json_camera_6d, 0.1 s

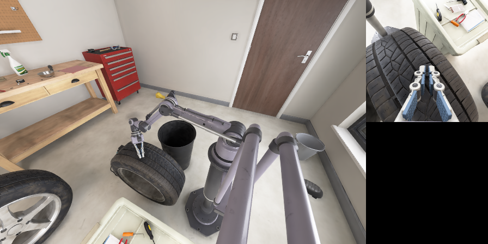R -291 229 849, 17 98 13, -86 21 -46, 6. Camera 1396, 0 -76 -64
{"arm": {"position": [-0.291, 0.229, 0.849], "rotation": [0.472, 0.032, -0.881, -0.864, 0.214, -0.456], "gripper": 0.006}}

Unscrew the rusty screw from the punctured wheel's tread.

{"arm": {"position": [-0.292, 0.239, 0.856], "rotation": [0.476, 0.047, -0.878, -0.865, 0.207, -0.458], "gripper": 0.000}}
